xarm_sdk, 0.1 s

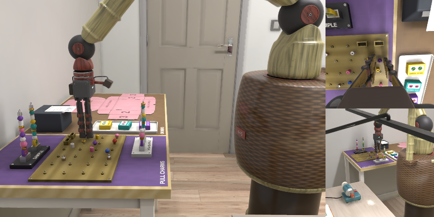R 704 -142 28, -1 0 -100, -22 -98 0, 23. Base. Camera 661 808 368, -22 -94 -27, -97 22 1
arm.set_servo_cartesian([703.5, -142.0, 28.3, -179.9, 0.3, -12.6])
arm.set_gripper_position(146)
base.move(0.0, 0.0, 0.0)

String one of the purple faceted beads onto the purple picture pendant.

arm.set_servo_cartesian([703.3, -142.0, 26.8, -179.9, 0.2, -12.6])
arm.set_gripper_position(63)
base.move(0.2, 0.1, 0.0)
